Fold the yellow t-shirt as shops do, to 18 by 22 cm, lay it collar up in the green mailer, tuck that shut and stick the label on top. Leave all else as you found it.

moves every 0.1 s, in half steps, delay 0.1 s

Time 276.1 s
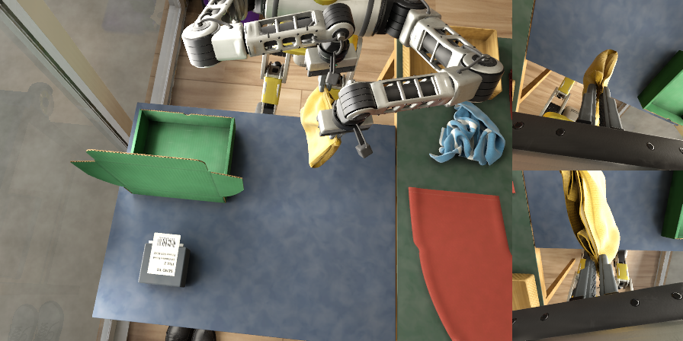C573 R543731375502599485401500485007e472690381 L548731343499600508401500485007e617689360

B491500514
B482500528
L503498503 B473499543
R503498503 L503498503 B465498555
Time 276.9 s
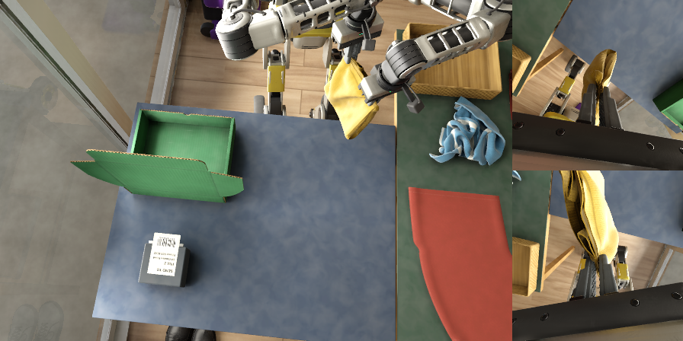C573 R563730399506599486408500461007e490690386 L576730370497600508408500461007e636689398

L500500500 B457497570
B461498562
B467498552
B476499540
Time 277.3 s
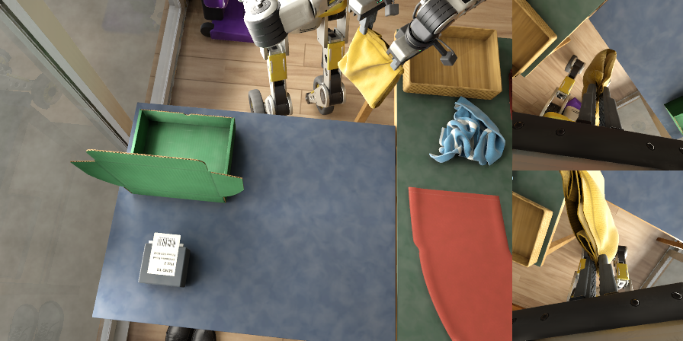C573 R575730424509599487419500442007e508690396 L594730398495600507419500442007e647689443

L497500497 B485499526
R499500496 L498502494
B499500498
L499500496 B502501488
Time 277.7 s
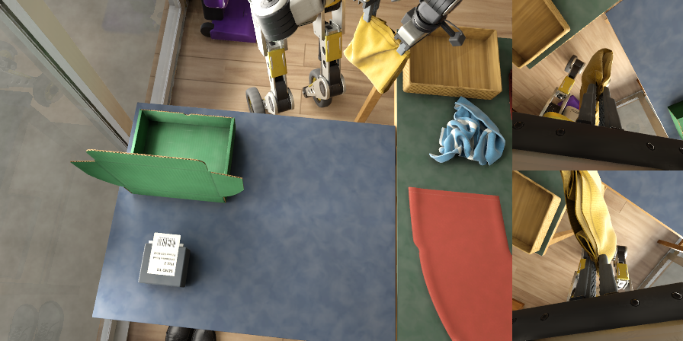C573 R576730429509599488422500438007e511690398 L596730404495600507421500438007e648689451

B502500481
B502500473
R497500499 L497500499 B502500466
R498500501500502500500 B503500459
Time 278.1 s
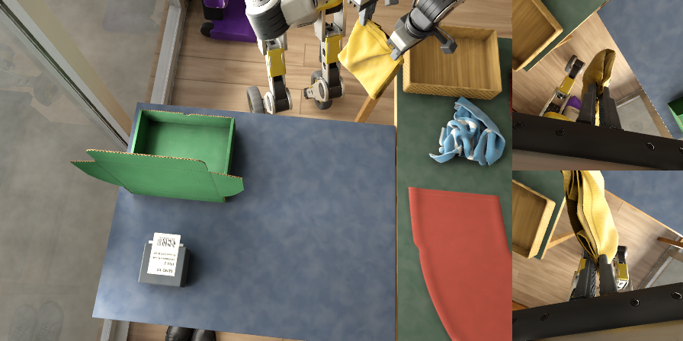C573 R572730426509599487418500443007e507690399 L591730399495600507418500443007e646689445

B504500452
B505500445
R497500499 B505500439
B506499434
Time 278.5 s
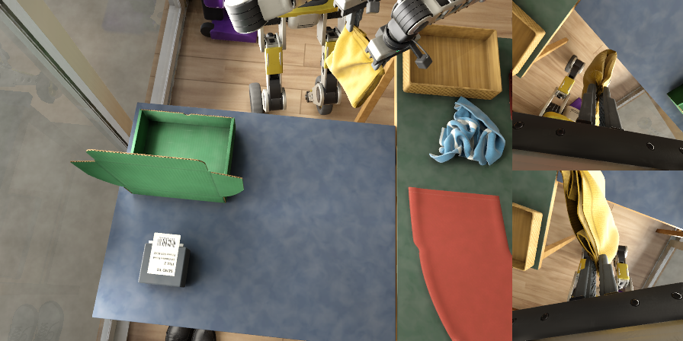C573 R563731421506599486410500457007e494690404 L577730391496600508410500456007e638689429

L498500501 B506499430
L498500501500502500500 B507500425
B507500421
L500500500 B507499419
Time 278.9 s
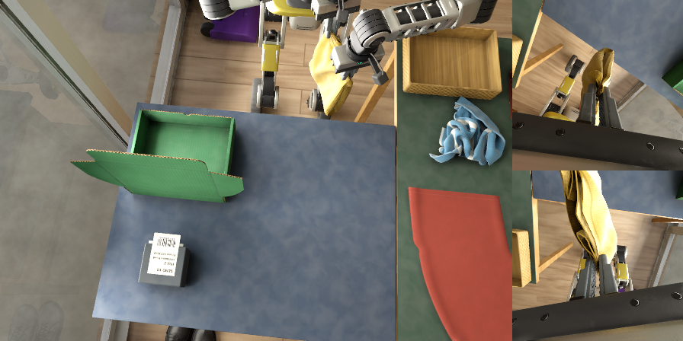C573 R547731415503599485403500477007e477690413 L555730384498600508403500477007e624689409

B507499417
B507500415
B508500414
B508499415
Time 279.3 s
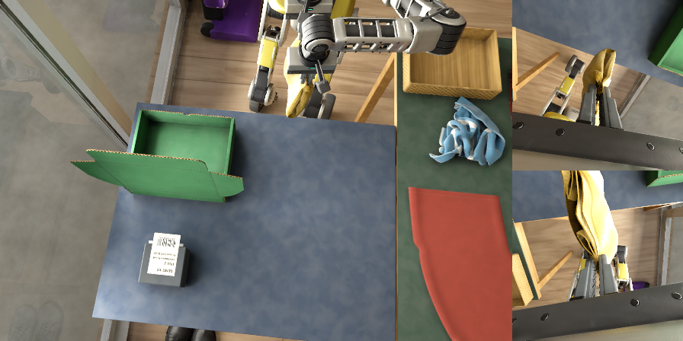C573 R529731414500599485400500501007e461690428 L528730382500600509400500502007e602689388

B508499416
B507499418
B507500420
B506500423
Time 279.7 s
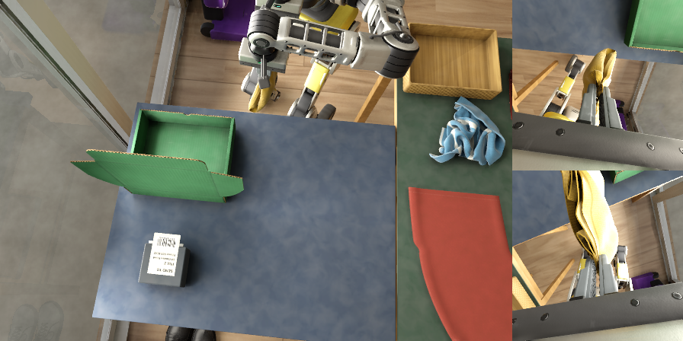C573 R510731417496599485403500526007e448690448 L502731385503600508403500526007e574689374

B506500426
B506499431
B506499436
B505500442
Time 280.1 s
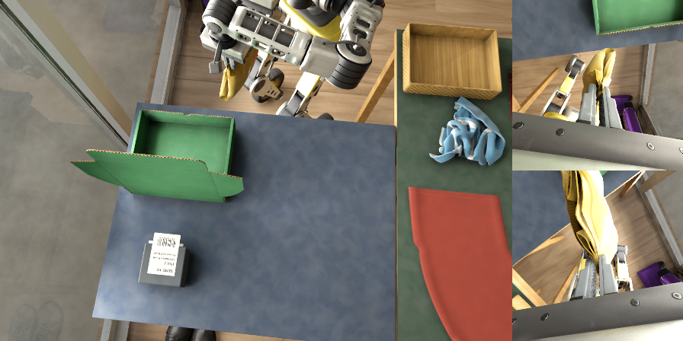C573 R496731423493599486411500546007e441690467 L481730394504600507411500546007e549689367

B505500448
B504500455
B503500462
L502500499 B503500469
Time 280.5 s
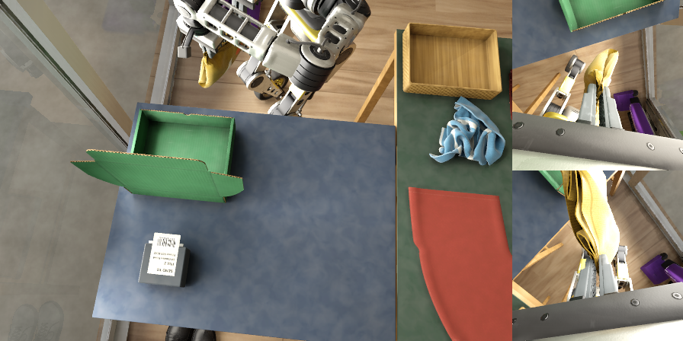C573 R486731429491599488419500559007e439690481 L467731403505600507419500559007e529689366

R502500499 B502500477
B501500485
R502500499 L501500497 B501500492
B506500502
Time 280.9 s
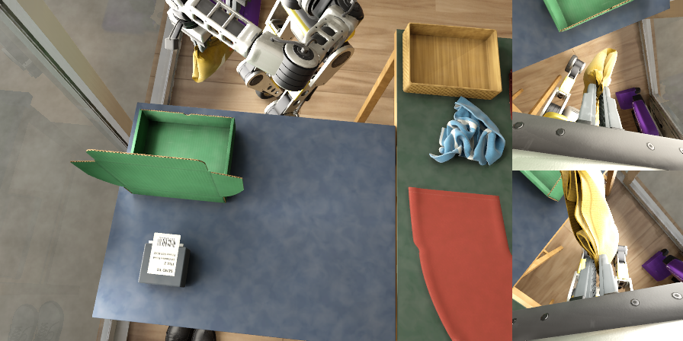C573 R483731432490599488423500563006e439690488 L463731407506600506423500563007e521689366

L499500498 B517500514
B532501527
R496502495 L497502497 B546501537
B555502545
